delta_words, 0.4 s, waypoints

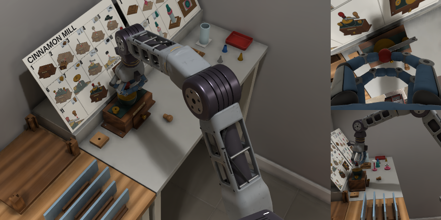R -119 1045 1011, -9 99 13, 82 0 57, 21, tips 18 -20 131, 18 17 130, -18 5 126, -18 -6 126. Camera 1194, 0 75 66, 100 -1 0

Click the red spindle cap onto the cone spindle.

R down 4 tipaway 0 close 15t500511495i500483491m500495498r500505497
